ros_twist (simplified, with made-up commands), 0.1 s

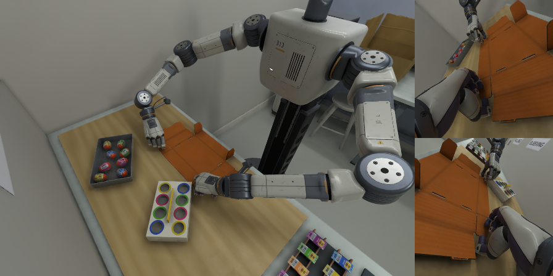R 583 -230 7, 3 16 -99, 18 97 16, 14, tips 17 27 106, 17 67 107, 6 43 74, -10 40 66, -21 39 60. L 556 76 7, 6 -14 -99, -34 93 -15, 14, tips 16 -27 106, 17 -67 107, 6 -43 74, -10 -40 66, -21 -39 59. Base. Camera 790 381 688, -43 -55 -71, -80 60 2

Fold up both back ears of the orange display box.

right_twist: {linear: {x: -0.001, y: 0.019, z: 0.011}, angular: {x: 0.00, y: 0.00, z: 0.00}}
right_gripper: {position: 0.014}
right_thumb: {thumb_x: 0.000, thumb_y: 0.000, thumb_z: 0.000}
right_index: {index_x: 0.000, index_y: 0.000, index_z: 0.000}
right_middle: {middle_x: 0.000, middle_y: 0.000, middle_z: 0.000}
right_ring: {ring_x: 0.000, ring_y: 0.000, ring_z: 0.000}
right_little: {little_x: 0.000, little_y: 0.000, little_z: 0.000}
left_twist: {linear: {x: 0.005, y: -0.022, z: 0.011}, angular: {x: 0.00, y: 0.00, z: 0.00}}
left_gripper: {position: 0.014}
left_thumb: {thumb_x: 0.000, thumb_y: 0.000, thumb_z: 0.000}
left_index: {index_x: 0.000, index_y: 0.000, index_z: 0.000}
left_middle: {middle_x: 0.000, middle_y: 0.000, middle_z: 0.000}
left_ring: {ring_x: 0.000, ring_y: 0.000, ring_z: 0.000}
left_little: {little_x: 0.000, little_y: 0.000, little_z: 0.000}
cmd_vel: {linear: {x: 0.000, y: 0.000}, angular: {z: 0.00}}
